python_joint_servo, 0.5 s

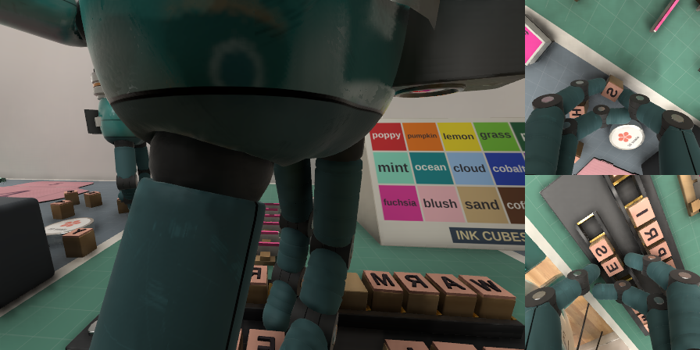R joints 135 34 -85 138 96 -74 158, 248 8 33, 4 1 -100, 89 -45 3, 9, tips 0 -22 145, 12 21 147, -12 -13 126. L joints 123 83 -92 122 -81 77 -84, 448 230 28, 0 0 -100, -85 -52 0, 0, tips 0 14 145, 12 -15 147, -12 12 127. Torso joints 347. Base. Camera 183 8 123, 98 9 -19, 9 -100 0
right.servo_j([2.360, 0.601, -1.488, 2.402, 1.682, -1.295, 2.752])
right.gripper.move(0.009)
right.move_thumb(0.000, -0.022, 0.145)
right.move_index(0.012, 0.021, 0.147)
right.move_middle(-0.012, -0.013, 0.126)
left.servo_j([2.141, 1.451, -1.609, 2.132, -1.420, 1.337, -1.475])
left.gripper.move(0.000)
left.move_thumb(0.000, 0.014, 0.145)
left.move_index(0.012, -0.015, 0.147)
left.move_middle(-0.012, 0.012, 0.127)
torso.move(0.347)
base.move(0.000, 0.000, 0.000)

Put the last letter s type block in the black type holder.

right.servo_j([2.399, 0.678, -1.416, 2.403, 1.794, -1.328, 2.675])
right.gripper.move(0.007)
right.move_thumb(0.000, -0.021, 0.145)
right.move_index(0.012, 0.019, 0.147)
right.move_middle(-0.012, -0.013, 0.127)
left.servo_j([2.229, 1.463, -1.612, 2.131, -1.347, 1.388, -1.480])
left.move_thumb(0.000, 0.005, 0.141)
left.move_index(0.012, -0.007, 0.144)
left.move_middle(-0.012, 0.013, 0.126)
torso.move(0.348)
